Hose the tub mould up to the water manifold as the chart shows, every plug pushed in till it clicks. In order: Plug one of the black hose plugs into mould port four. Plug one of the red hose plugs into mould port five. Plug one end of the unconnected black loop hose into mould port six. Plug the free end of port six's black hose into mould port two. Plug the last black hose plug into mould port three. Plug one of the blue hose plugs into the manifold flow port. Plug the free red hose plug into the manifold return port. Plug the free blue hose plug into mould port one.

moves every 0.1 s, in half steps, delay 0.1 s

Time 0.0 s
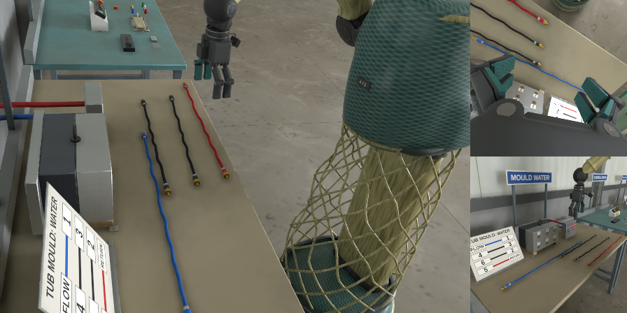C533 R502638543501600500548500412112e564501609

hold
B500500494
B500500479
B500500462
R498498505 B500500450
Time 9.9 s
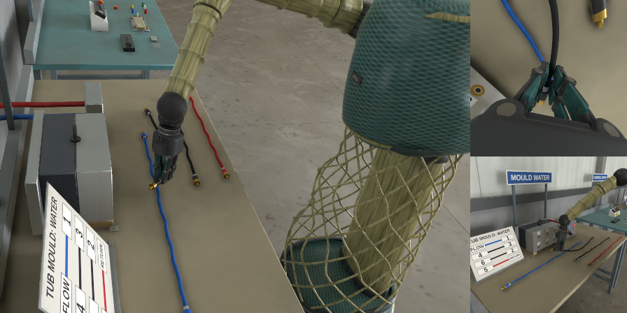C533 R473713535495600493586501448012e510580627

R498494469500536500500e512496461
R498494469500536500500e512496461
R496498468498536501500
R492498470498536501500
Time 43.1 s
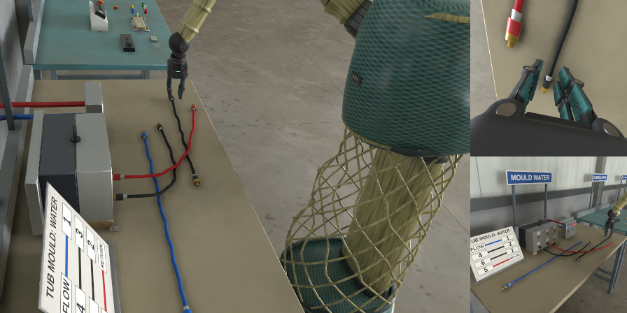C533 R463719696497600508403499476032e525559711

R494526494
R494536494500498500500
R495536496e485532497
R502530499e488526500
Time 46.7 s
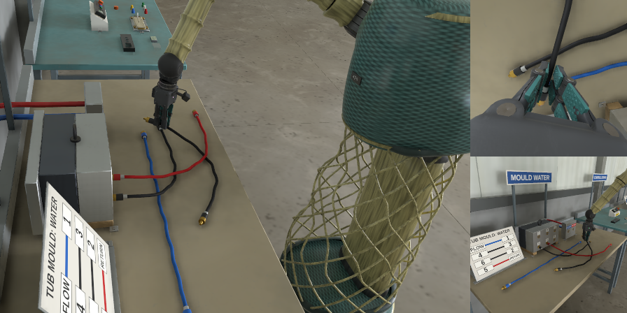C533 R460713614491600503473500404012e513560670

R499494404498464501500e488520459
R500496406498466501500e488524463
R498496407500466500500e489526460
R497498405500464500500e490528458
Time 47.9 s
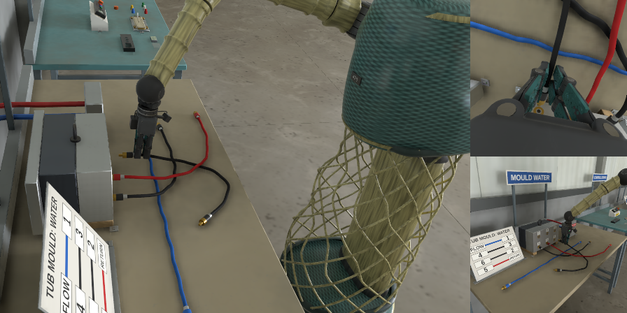C533 R449714566491600498529500404012e506581646

R487502498e499506494
R497500499500500500500
hold
hold
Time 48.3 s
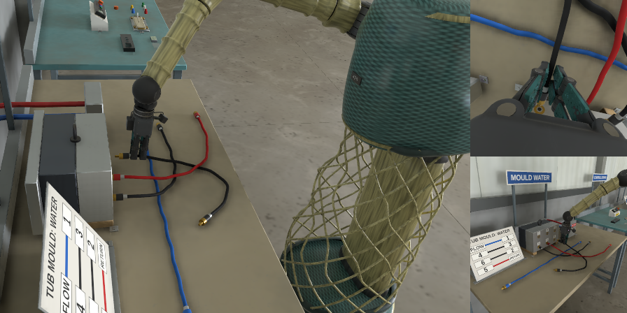C533 R448715566491600498529500404012e506582645

hold
hold
R498500501
hold
hold
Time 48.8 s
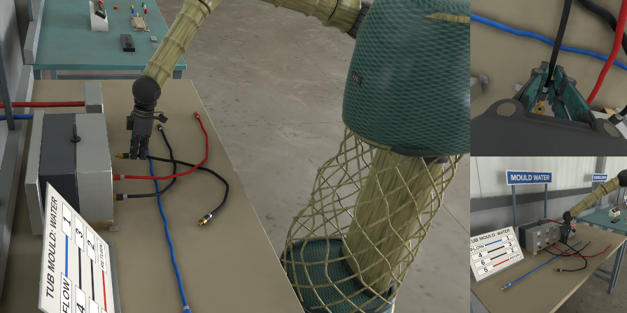C533 R448715566491600498529500404012e506582645

hold
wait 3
R494502494
R487504489
R483504487
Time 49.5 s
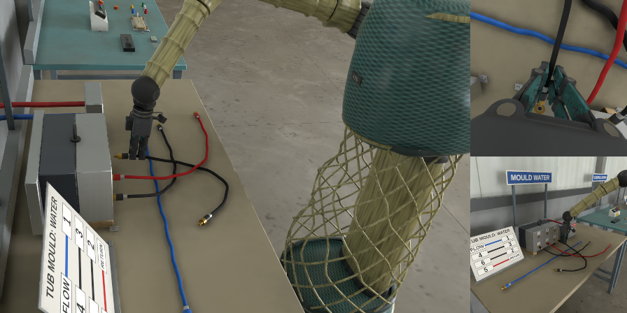C533 R446715565491600498529500404012e506583644

R484502488
R488502491
R490504494
R491504496
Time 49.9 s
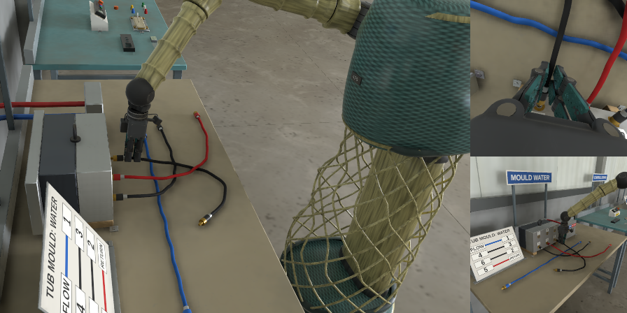C533 R443716563491600498529500404012e506586642

R489502497
R489498497
R491498496
hold
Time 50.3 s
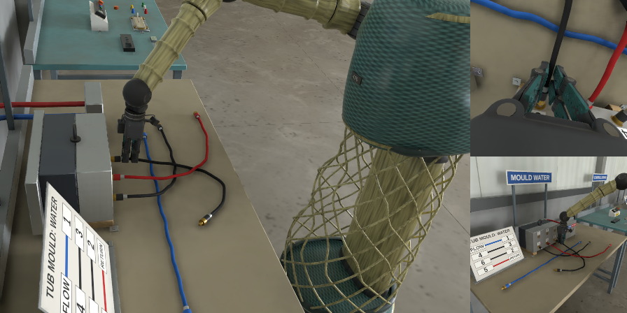C533 R441717563491600498529500404012e506588641

R495498498
hold
hold
R492496498
R485496495
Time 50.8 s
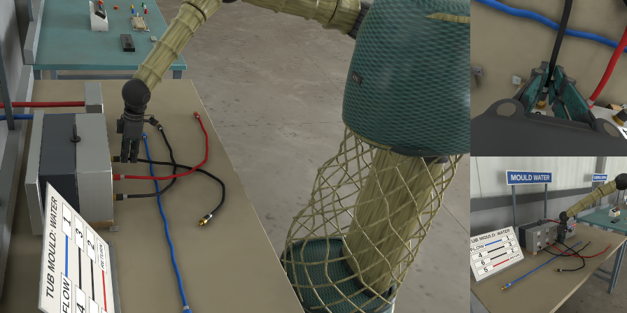C533 R441717562491600498529500404012e506588641

R481496495499502503500
R478498494
R479498496
R482496496
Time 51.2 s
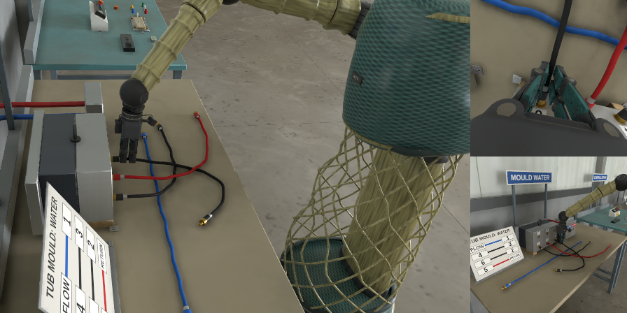C533 R439717562492600498528501404012e506590639

hold
hold
hold
hold
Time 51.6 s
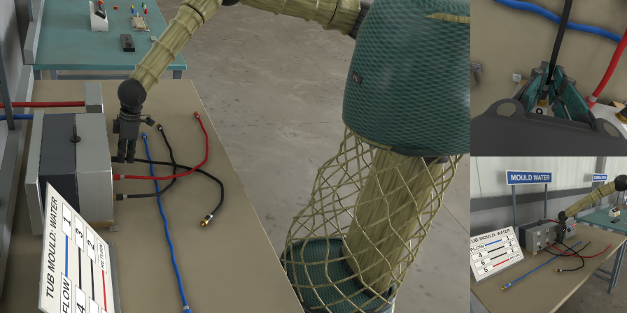C533 R438716562492600498529500404012e505590639

hold
R498496501
R504496502
R505496502
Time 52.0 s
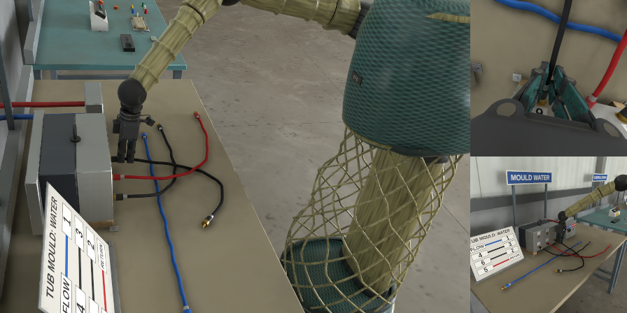C533 R438717562491600498529500404012e506589640

R505496502
Re498504508
hold
hold
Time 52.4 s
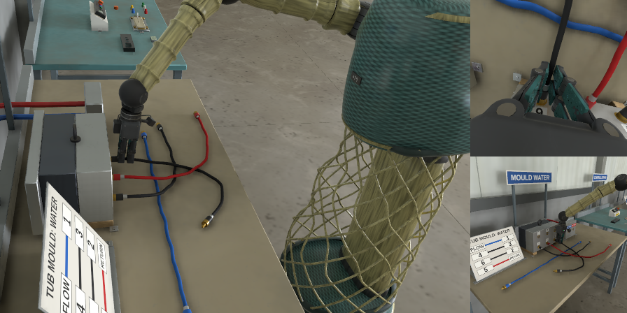C533 R438716562490600498528501404012e505589641

R504498502499500498520
hold
hold
hold
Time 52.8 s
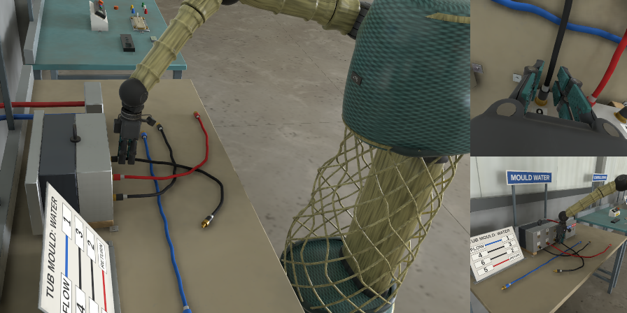C533 R439716562491600497529500404032e505590641

R502500499
hold
hold
hold
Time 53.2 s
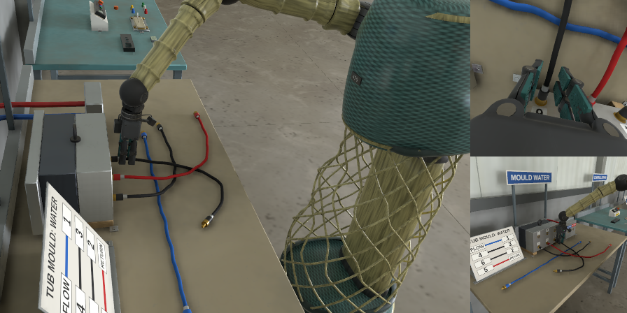C533 R439716562491600497528500404032e505590641

hold
R504482500
R513464499
R533450493501494502500
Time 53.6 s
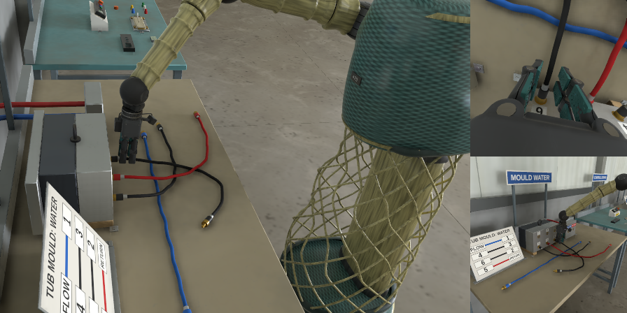C533 R440712562491600497528500404032e506586642

R554452481500488500500
R573470463502480499500
R584494450502474499500e509474483
R590508444502470499500e507486475
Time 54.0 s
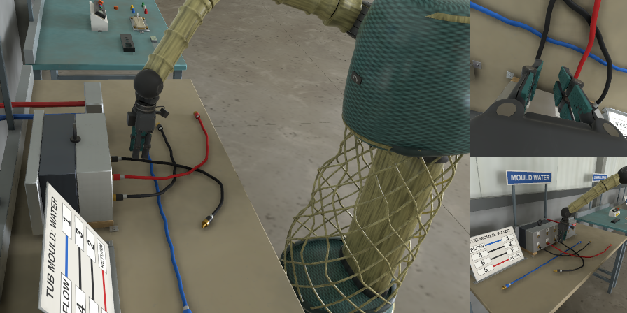C533 R455706555491600496542500409032e508576640

R588510445500468500500e507488468
R590512444500468500500e508492466
R588512445502470499500e508496466
R589512442501470497500
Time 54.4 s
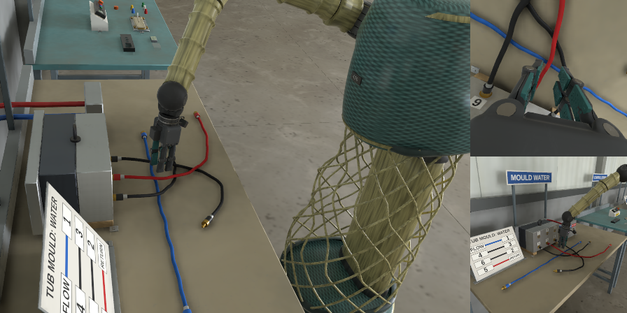C533 R474709543492600495562501422032e510574633

R587512443499470498500
R588512445500468500500
R589512447500468500500e512500456
R588512445500470500500e510508457
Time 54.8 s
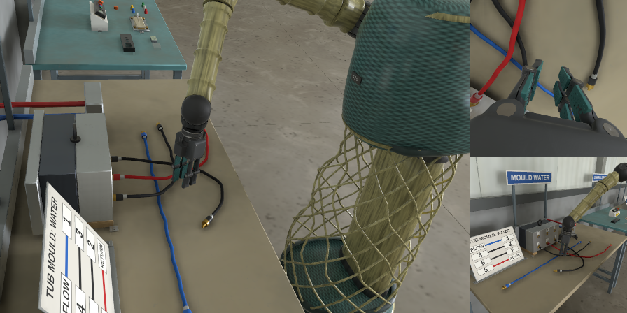C533 R494711531493600493579501438032e513573623

R588514445500470500500
R578520451500476500500
R565526461501482497500
R539528476501490497500
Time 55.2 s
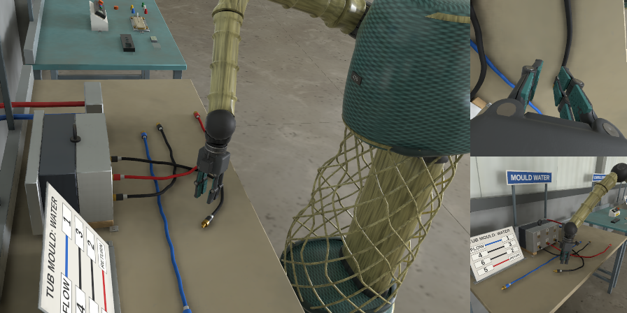C533 R511716520495600493589501454032e516575612

R516528491500496500500e499522487
R503516498e497512499
Re498504501
hold
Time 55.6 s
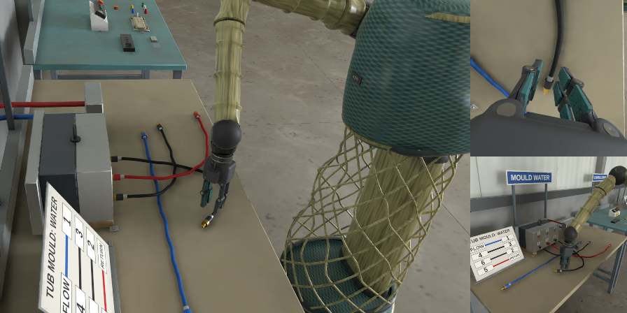C533 R513719519495600492590501456032e516578610

hold
hold
hold
hold
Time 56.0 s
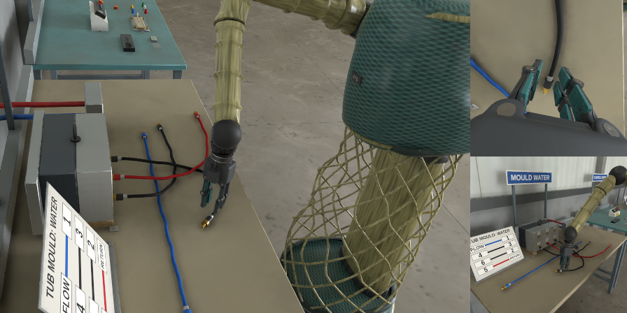C533 R513719519495600492590501456032e516578610

hold
R506512499500498500490
R510526501
R510536501500498500500
R506536499500496500500
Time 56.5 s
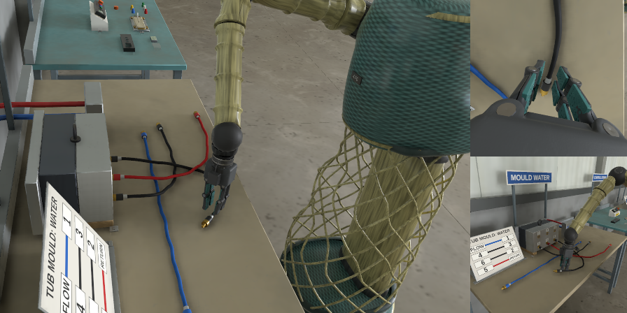C533 R514723519495600492590501457022e516581608

R503530498
R502520499
R500510500
hold
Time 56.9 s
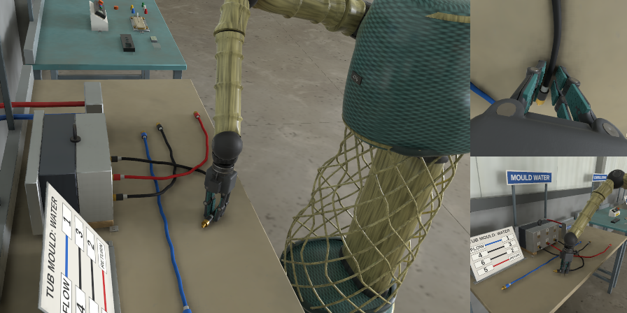C533 R515728518496600492591501458022e516583606

hold
R498508501498500501478
hold
hold
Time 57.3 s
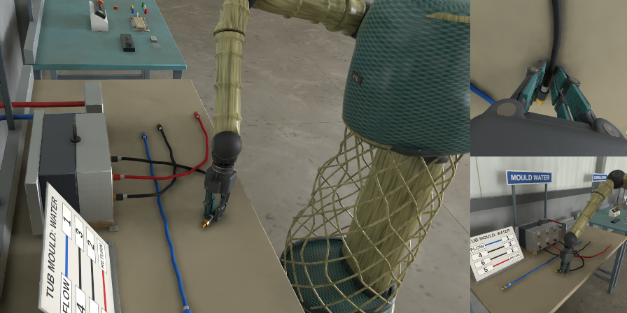C533 R515728518496600492591500458017e516584607

R498506501
hold
hold
hold
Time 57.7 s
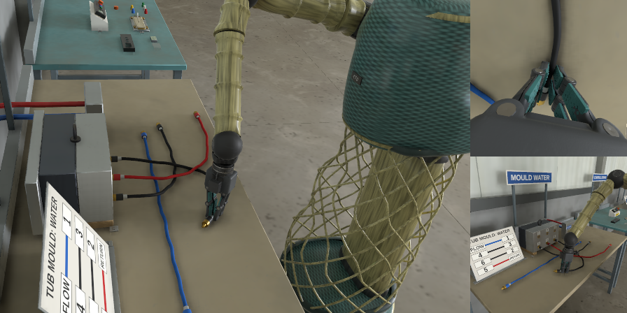C533 R515728518496600492591500458012e516583606

hold
R498490501e498496505
R497472502501502502500e500482512
R488444507500510500500
R477424516500518500500
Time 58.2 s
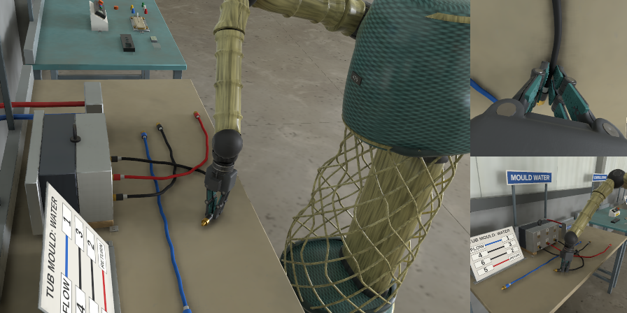C533 R514724519495600492590501457012e516579609

R455426526500526500500
R436436534500534500500e492462551
R426450540499536498500e489472554
R422456544499534498500e493474548
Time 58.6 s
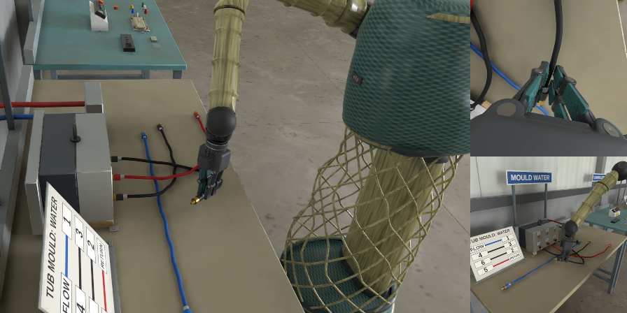C533 R503709525493600493579501438012e515569619

R423458543500534500500e493480545
R422456542501534502500e494482542
R422456542500534500500
R422458542500536500500
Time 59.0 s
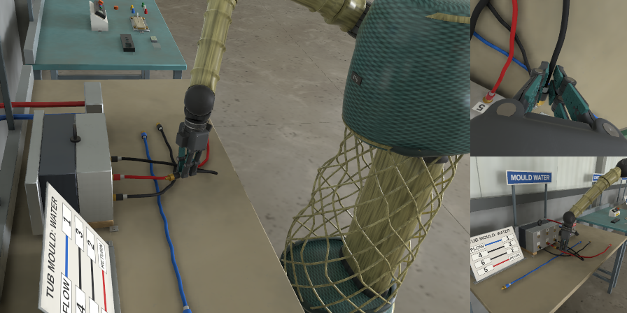C533 R486700534492600494560500420012e514565629

R420460541500536500500
R419462535500534500500e496496525
R422476524501528502500e493510516
R427490514501522502500
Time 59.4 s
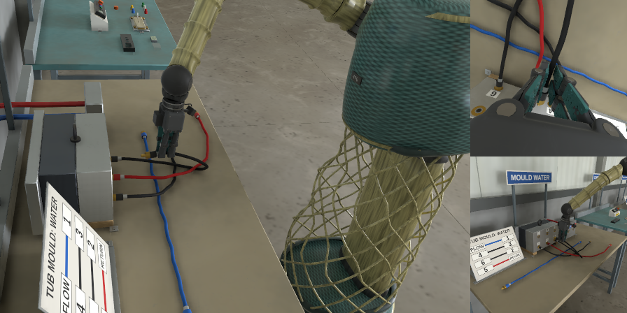C533 R468691543492600496537500407012e513564634

R444500502501512502500
R462504494
R473506492
R481504495
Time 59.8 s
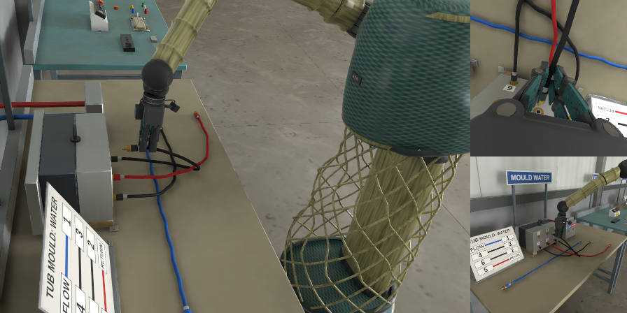C533 R457692543491600498530501404012e512569632

R489502497
hold
R502500499500502500500
hold
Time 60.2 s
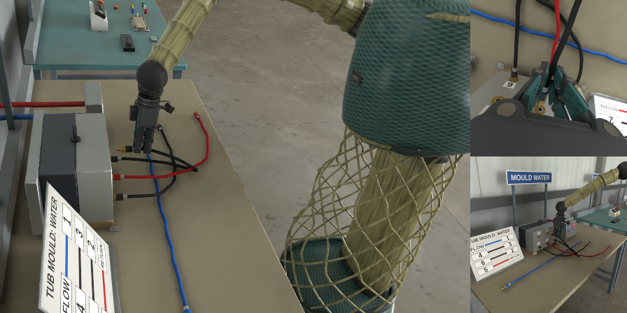C533 R455692543491600498529501404012e511570632

hold
hold
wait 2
R493502492
R485504486500498500500
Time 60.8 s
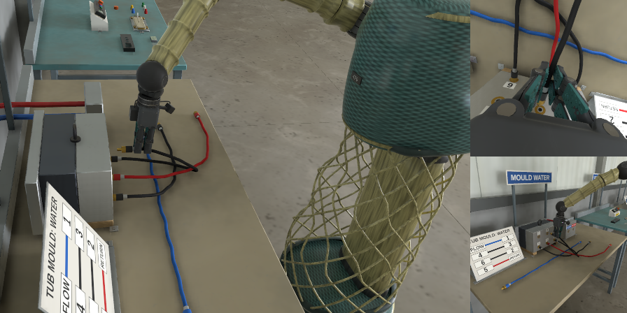C533 R455692542491600498529500404012e511571631

R482504485
R481504488
R486502492
R490504494
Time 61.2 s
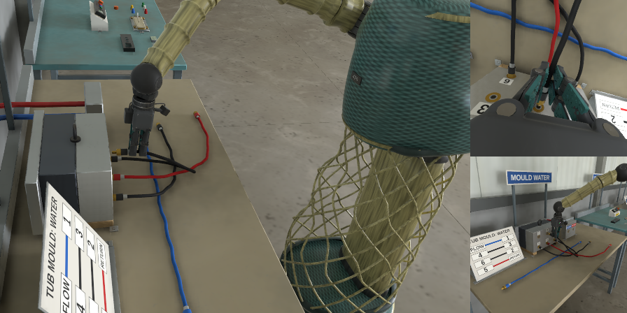C533 R451694539491600498530500404012e511574628

R491502496e496514500
R491502496
R489500497
R491498496
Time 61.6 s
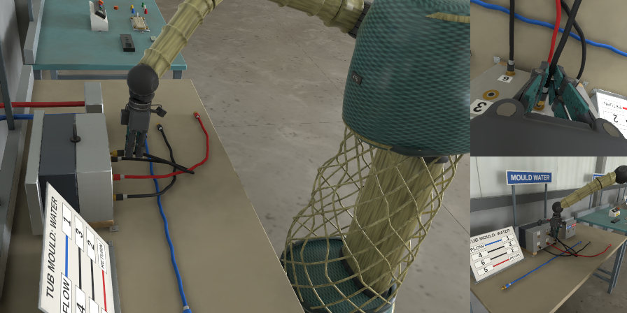C533 R449694539491600498529501404012e510577628

R492498498
hold
hold
hold
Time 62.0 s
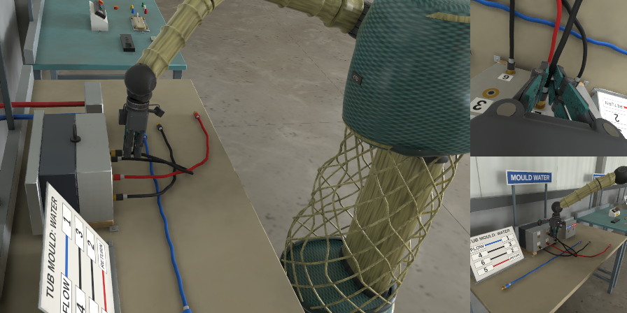C533 R448694538491600498530500404012e510577628

R491498496
R485496495
R481496495
R478498494
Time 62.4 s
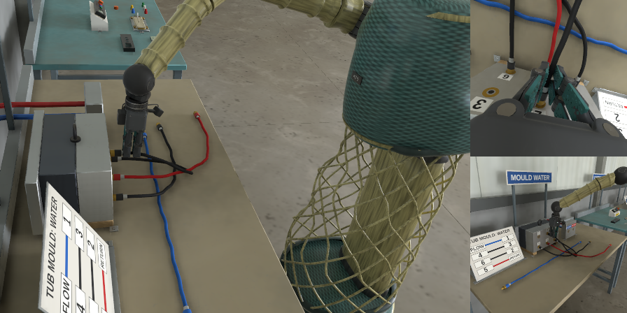C533 R447694538492600498529501404012e510579627

R480498493
R483498494
hold
hold
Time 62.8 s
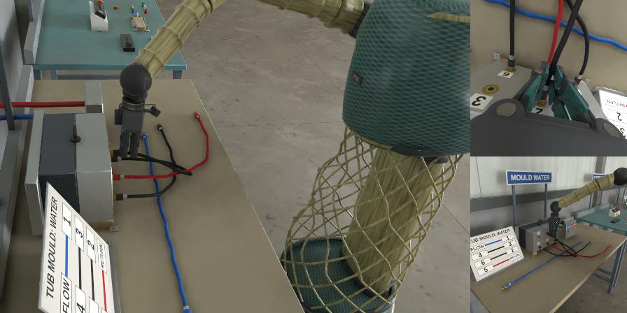C533 R446694538492600498529501404012e510580626

R499498498
R505498502
R507498501
hold
hold
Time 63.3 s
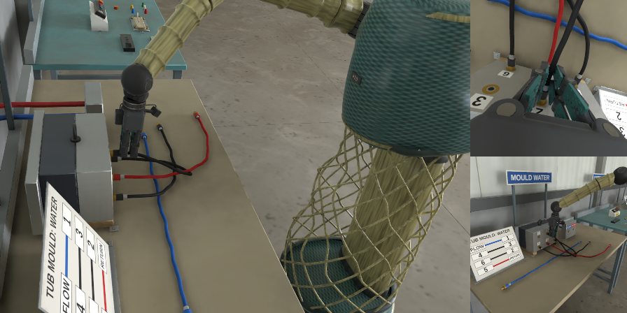C533 R446694538491600498529500404012e510578626

R507498501500500500520
hold
hold
hold
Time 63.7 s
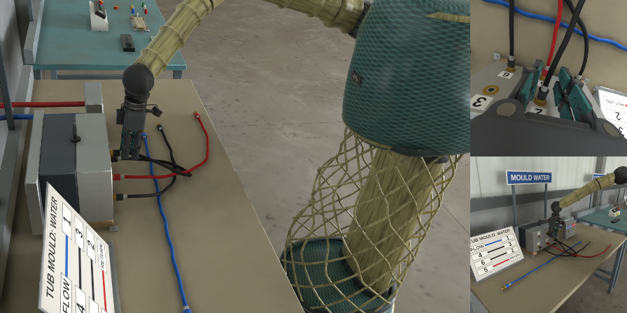C533 R447694538491600498529500404032e510578627

hold
hold
hold
hold
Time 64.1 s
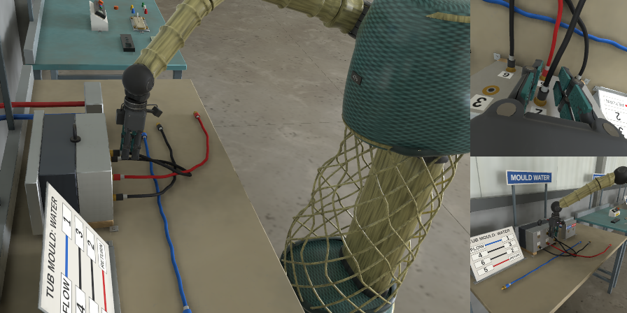C533 R446694538491600498529500404032e510578627

R503484501
R507466505
R515448514500504500500e507458528
R519444529500510500500
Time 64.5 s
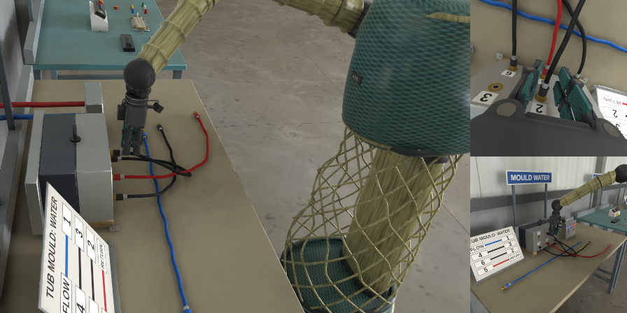C533 R448687539491600498528500404032e511572630

R517466550500518500500
R512492567500526500500
R510512575499532498500
R508520576499536498500e501480543
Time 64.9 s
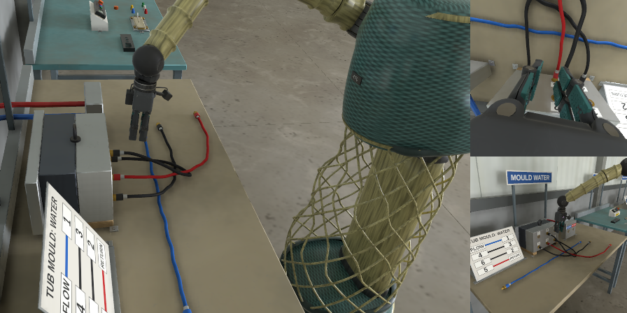C533 R451684553490599499510500400032e513562639

R510524575500536500500e501484538
R510526575500536500500
R511526572501534497500
R509528573501534497500
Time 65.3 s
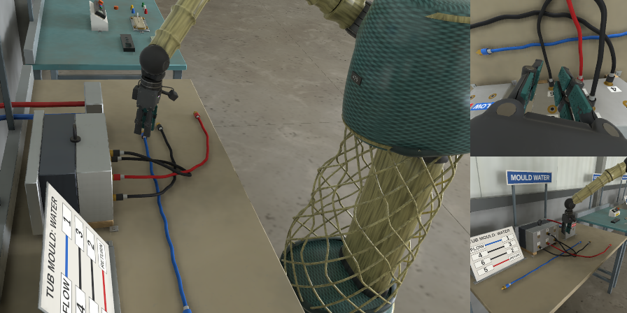C533 R453690569491600501483500402032e513558646

R507526574500536500500e502486529
R510526575500536500500e502488529
R512528574500534500500e503490526
R511528572500534500500e504490523
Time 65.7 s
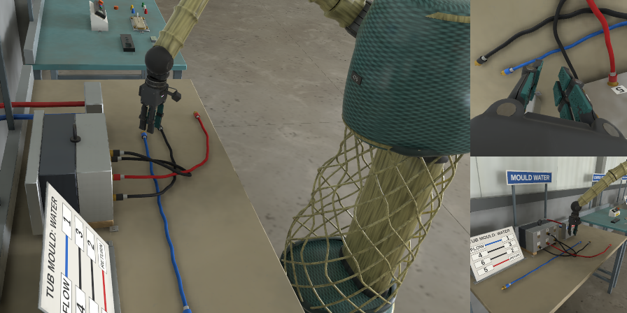C533 R455696585491600503457499410032e514556653

R509526573500536500500e504490523
R509526573500534500500e503492521
R510528575502534499500e502496520
R510528575502536499500
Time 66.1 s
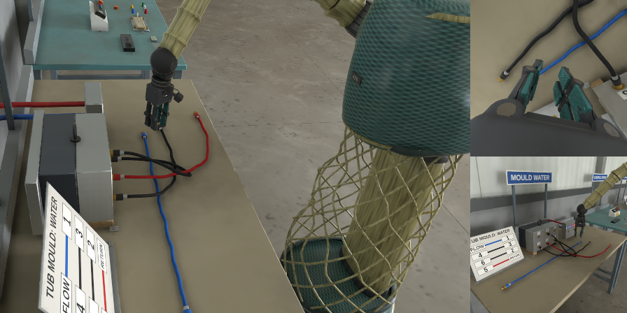C533 R458702602492600506435499424032e515554658

R509528573500536500500
R511526572500534500500
R511526572500534500500e500500525
R511528572500534500500
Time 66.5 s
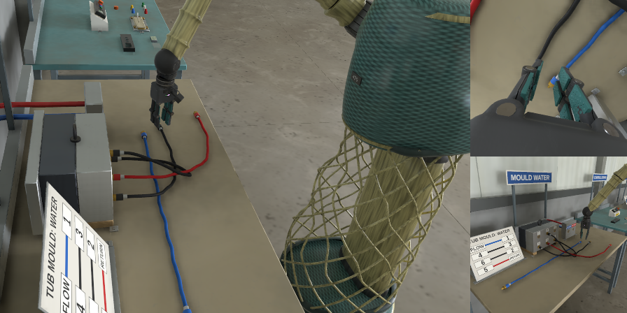C533 R460708618494600507417499445032e515553662

R509536568500528500500
R507540556500522500500
R505536534
R502528515500504500500
